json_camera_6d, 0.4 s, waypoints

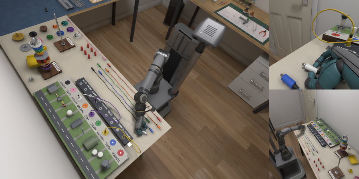R 56 263 1022, 40 77 49, -61 62 -49, 2, tips 15 29 91, 15 51 92, 5 36 62. Base. Camera 987, 13 -53 -84
{"arm": {"position": [0.056, 0.263, 1.022], "rotation": [0.687, 0.096, -0.721, -0.605, 0.625, -0.494], "gripper": 0.002, "thumb": [0.015, 0.029, 0.091], "index": [0.015, 0.051, 0.092], "middle": [0.005, 0.036, 0.062]}, "base": [0.000, 0.000, 0.000]}

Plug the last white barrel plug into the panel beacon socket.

{"arm": {"position": [0.056, 0.265, 1.024], "rotation": [0.685, 0.097, -0.722, -0.606, 0.625, -0.491], "gripper": 0.000, "thumb": [0.015, 0.031, 0.089], "index": [0.016, 0.045, 0.089], "middle": [0.005, 0.036, 0.059]}, "base": [0.000, 0.000, 0.000]}
